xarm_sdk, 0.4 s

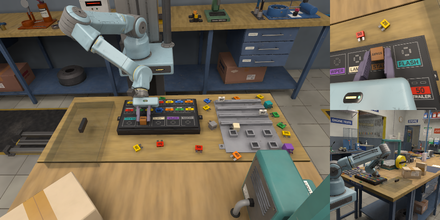R 633 59 917, 82 -2 -57, -2 -100 1, 30. Base. Camera 1229 185 1485, -75 -3 -66, 1 100 -5
arm.set_servo_cartesian([632.6, 59.0, 917.1, 179.2, -54.9, -0.7])
arm.set_gripper_position(360)
base.move(0.0, 0.0, 0.0)

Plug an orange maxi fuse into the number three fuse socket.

arm.set_servo_cartesian([632.8, 59.2, 973.2, 176.6, -54.6, 2.5])
arm.set_gripper_position(478)
base.move(0.0, 0.1, 0.0)
